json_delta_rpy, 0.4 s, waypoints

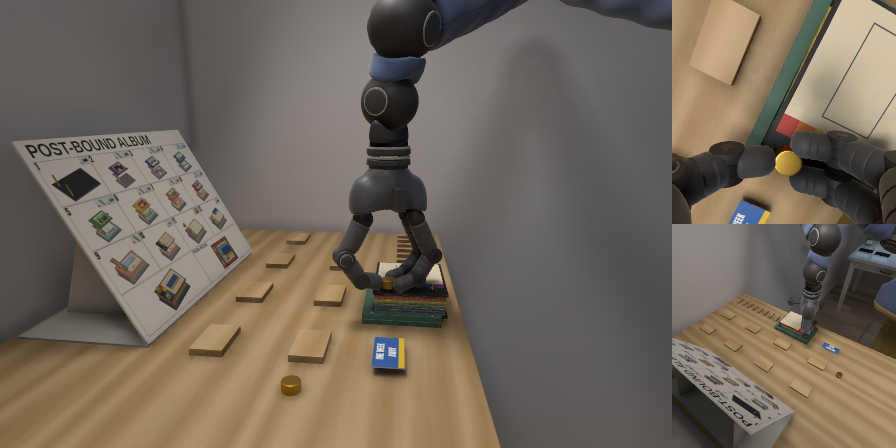R 586 -227 47, 0 1 -100, -73 -69 0, 10, tips 0 -17 158, 15 14 159, -15 15 160. Base. Camera 347 365 295, 46 -85 -23, -88 -48 -1

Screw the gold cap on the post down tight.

{"arm": {"position": {"x": 0.5, "y": -2.0, "z": -0.5}, "rotation": {"roll": -0.2, "pitch": -0.3, "yaw": -44.8}, "grip": 0.00, "thumb": {"thumb_x": 0.0, "thumb_y": 4.6, "thumb_z": -2.0}, "index": {"index_x": 0.0, "index_y": -2.9, "index_z": -1.5}, "middle": {"middle_x": 0.0, "middle_y": -4.9, "middle_z": -2.0}}}
